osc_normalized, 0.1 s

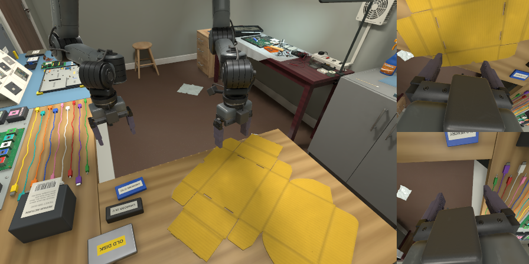R 259 -295 990, 0 0 -100, 0 -100 0, 94. L 474 12 1000, 5 1 -100, 1 -100 -1, 94. Base. Camera 847 -343 1437, -66 40 -64, 53 85 0

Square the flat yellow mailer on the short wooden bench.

[0.000, 0.000, 0.000, 0.000, 0.000, 0.000, -1.00, 0.057, 0.007, 0.007, 0.012, -0.064, 0.019, -1.00, 0.000, 0.000, 0.000]
